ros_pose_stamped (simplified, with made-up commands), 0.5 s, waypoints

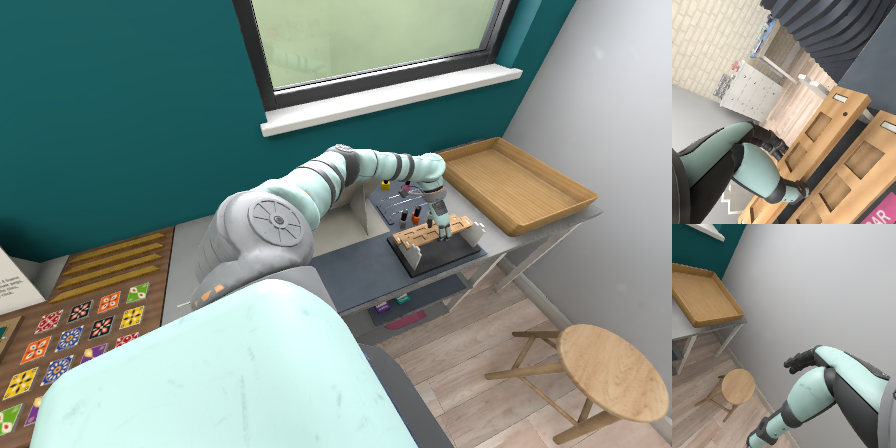R 495 -200 558, 0 0 -100, 100 0 0, 81, tips 13 -10 103, 18 89 104, 3 90 105. L 530 305 93, 16 -1 -99, 19 98 2, 42, tips 15 -12 105, 18 -67 106, 4 -67 105. Base. Head 60 48. Camera 67 69 669, 28 58 -76, 86 -50 -6
right_pose: {position: {x: 0.4945, y: -0.1998, z: 0.5580}, orientation: {x: 0.707, y: 0.707, z: 0.001, w: 0.001}}
right_gripper: {position: 0.0806}
right_thumb: {thumb_x: 0.0126, thumb_y: -0.0104, thumb_z: 0.1033}
right_index: {index_x: 0.0178, index_y: 0.0890, index_z: 0.1043}
right_middle: {middle_x: 0.0034, middle_y: 0.0896, middle_z: 0.1053}
left_pose: {position: {x: 0.5304, y: 0.3052, z: 0.0932}, orientation: {x: 0.094, y: 0.992, z: 0.001, w: 0.083}}
left_gripper: {position: 0.0419}
left_thumb: {thumb_x: 0.0148, thumb_y: -0.0123, thumb_z: 0.1052}
left_index: {index_x: 0.0178, index_y: -0.0669, index_z: 0.1059}
left_middle: {middle_x: 0.0037, middle_y: -0.0667, middle_z: 0.1054}
base: {forward: 0.0000, left: 0.0000, turn_left: 0.000}
head: {pan: 1.045, tilt: 0.837}

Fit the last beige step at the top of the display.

right_pose: {position: {x: 0.4945, y: -0.1997, z: 0.5581}, orientation: {x: 0.707, y: 0.707, z: 0.001, w: 0.001}}
left_pose: {position: {x: 0.5303, y: 0.3055, z: 0.1063}, orientation: {x: 0.086, y: 0.993, z: 0.002, w: 0.082}}
left_gripper: {position: 0.0554}
left_thumb: {thumb_x: 0.0129, thumb_y: -0.0048, thumb_z: 0.1045}
left_index: {index_x: 0.0178, index_y: -0.0737, index_z: 0.1050}
left_middle: {middle_x: 0.0036, middle_y: -0.0741, middle_z: 0.1047}
head: {pan: 1.043, tilt: 0.836}
